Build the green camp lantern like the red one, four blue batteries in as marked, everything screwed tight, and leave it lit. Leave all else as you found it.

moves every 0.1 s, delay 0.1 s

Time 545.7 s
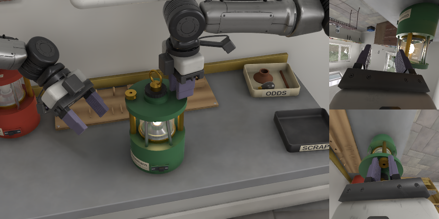C540 R507648441500600500543500410022e588602452 L459658428566560454557500582060e376584407

hold
hold
hold
hold
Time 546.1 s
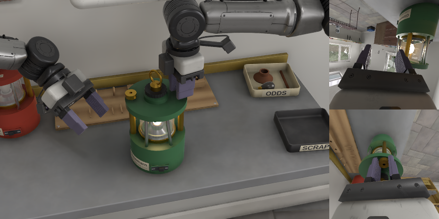C540 R507648441500600500543500410022e588602452 L459658428566560454557500582060e376584407

hold
hold
hold
hold
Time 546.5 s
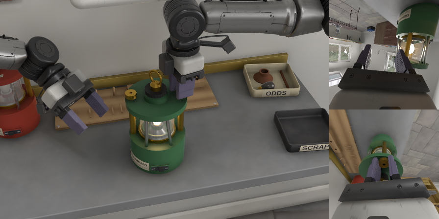C540 R507648441500600500543500410022e588602452 L459658428566560454557500582060e376584407

hold
hold
hold
hold
